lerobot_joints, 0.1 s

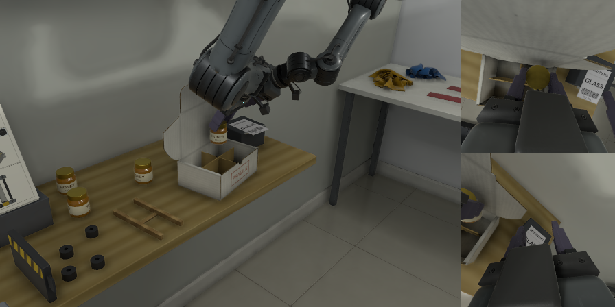R joints 24 48 -99 108 61 -46 0, 402 -210 202, 82 0 -57, 40 -71 58, 54. L joints 25 10 -82 86 14 -74 69, 405 -60 156, 51 0 -86, -1 -100 0, 47. Torso joints 737. Base. Camera -240 935 660, 46 -76 -46, -85 -53 3
{"right_j1.pos": 24.0, "right_j2.pos": 47.8, "right_j3.pos": -99.1, "right_j4.pos": 108.0, "right_j5.pos": 61.3, "right_j6.pos": -45.8, "right_j7.pos": 0.4, "right_grip.pos": 58, "left_j1.pos": 25.3, "left_j2.pos": 10.0, "left_j3.pos": -82.3, "left_j4.pos": 85.5, "left_j5.pos": 13.9, "left_j6.pos": -74.5, "left_j7.pos": 68.6, "left_grip.pos": 50, "t1.pos": 736.6, "forward.pos": 0.0, "left.pos": 0.0, "turn_left.pos": 0.0}

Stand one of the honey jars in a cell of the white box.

{"right_j1.pos": 24.0, "right_j2.pos": 47.8, "right_j3.pos": -99.1, "right_j4.pos": 108.0, "right_j5.pos": 61.3, "right_j6.pos": -45.8, "right_j7.pos": 0.4, "right_grip.pos": 58, "left_j1.pos": 25.3, "left_j2.pos": 10.0, "left_j3.pos": -82.4, "left_j4.pos": 85.3, "left_j5.pos": 13.9, "left_j6.pos": -74.1, "left_j7.pos": 68.7, "left_grip.pos": 48, "t1.pos": 736.6, "forward.pos": -0.1, "left.pos": -0.1, "turn_left.pos": 0.0}
